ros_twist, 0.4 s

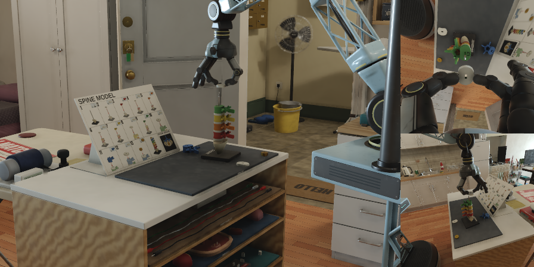R 790 34 291, 1 0 -100, 91 42 1, 27, tips 0 -28 158, 30 95 176, 0 22 160, -30 95 176. Base. Camera -864 1511 638, 75 -62 -24, -64 -77 0

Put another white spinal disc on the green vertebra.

twist: {linear: {x: -0.029, y: 0.046, z: -0.010}, angular: {x: 0.07, y: -0.17, z: -0.05}}
gripper: {position: 0.012}
thumb: {thumb_x: 0.000, thumb_y: 0.000, thumb_z: 0.000}
index: {index_x: 0.000, index_y: 0.000, index_z: 0.000}
middle: {middle_x: 0.000, middle_y: 0.000, middle_z: 0.000}
ring: {ring_x: 0.000, ring_y: 0.000, ring_z: 0.000}
cmd_vel: {linear: {x: 0.000, y: 0.000}, angular: {z: 0.000}}
